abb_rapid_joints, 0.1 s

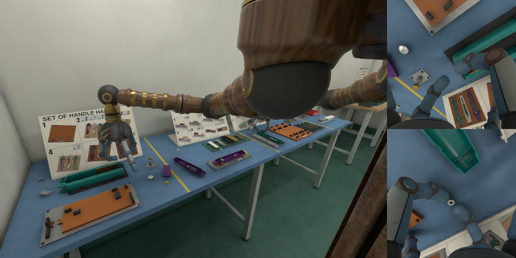R joints 48 68 -81 58 67 -85 -5, 808 -495 804, 0 0 -100, 97 24 0, 18, tips 0 -19 163, 145 0 158, 0 19 163, -137 0 165. L joints -21 69 85 101 -70 -99 -147, 621 518 909, 0 0 -100, -34 94 0, 18, tips 0 19 163, 146 0 157, 0 -19 163, -142 0 161. Torso joints 324. Base. Camera -125 494 1339, 84 -38 -39, -40 -91 2
T_ROB_R: MoveAbsJ [47.6,67.9,-80.7,57.6,66.5,-85.3,-4.8], vmax, fine, tool0;
T_ROB_R: g_MoveTo 18.4;
T_ROB_R: Set_thumb [0.0,-19.2,163.0];
T_ROB_R: Set_index [145.4,0.3,157.7];
T_ROB_R: Set_middle [-0.2,18.9,162.9];
T_ROB_R: Set_ring [-136.8,-0.2,165.3];
T_ROB_L: MoveAbsJ [-21.3,68.9,84.6,101.0,-69.7,-98.7,-147.1], vmax, fine, tool0;
T_ROB_L: g_MoveTo 18.5;
T_ROB_L: Set_thumb [0.0,19.1,163.1];
T_ROB_L: Set_index [145.9,0.2,157.4];
T_ROB_L: Set_middle [-0.1,-19.0,162.8];
T_ROB_L: Set_ring [-142.5,0.0,160.7];
Set_torso [324.0];
Set_base [0.0,0.0,0.0];

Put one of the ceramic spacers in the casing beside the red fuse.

T_ROB_R: g_MoveTo 10.0;
T_ROB_R: Set_thumb [0.0,-14.2,163.0];
T_ROB_R: Set_index [145.2,0.3,157.9];
T_ROB_R: Set_middle [-0.2,13.9,162.9];
T_ROB_R: Set_ring [-146.2,-0.2,157.1];
T_ROB_L: g_MoveTo 18.4;
T_ROB_L: Set_thumb [0.0,19.1,163.3];
T_ROB_L: Set_index [146.0,0.2,157.3];
T_ROB_L: Set_middle [0.0,-18.9,162.9];
T_ROB_L: Set_ring [-146.4,0.0,157.1];
Set_base [-0.2,0.1,0.0];
